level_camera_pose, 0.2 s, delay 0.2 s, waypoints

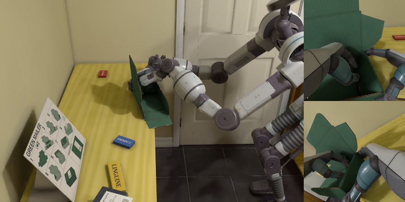R -58 1058 1890, 23 30 -93, -97 -4 -25, 119, tips 22 -24 145, 29 141 146, 6 138 150. L -55 1052 1839, -15 91 39, 93 0 36, 20, tips 21 -37 153, 30 -78 155, 6 -78 155. Base. Camera 1902, -1 52 85, 100 1 0
R486765722523530407403496475119t500500500i500500500m500500500 L486763710485591539593500536020t500500500i500500500m500500500 B500500500

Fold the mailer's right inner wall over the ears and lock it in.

R486765722523530407403495474119t497504501i501490504m500492502 L486765712484591539593500537022t500501500m500498500 B501500500
